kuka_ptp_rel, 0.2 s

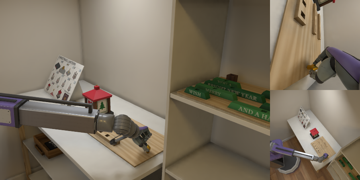R joints 30 85 282 45 -60 -118, 853 -330 841, 50 -27 -82, 48 88 0, 2, tips 15 31 122, 15 64 122, 6 33 80, -8 29 72, -17 31 63. Torso joints 578. Base. Camera 371 -1199 1494, 41 84 -35, 90 -43 1

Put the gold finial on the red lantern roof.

PTP_REL {A1 0.05, A2 0.51, A3 -0.7, A4 -0.19, A5 -0.40, A6 0.37}
GRIP(0.0)
SET_middle({middle_x 1.1, middle_y -0.6, middle_z -2.5})
SET_ring({ring_x 0.2, ring_y -0.9, ring_z -3.1})
SET_little({little_x 0.4, little_y 0.0, little_z -2.4})
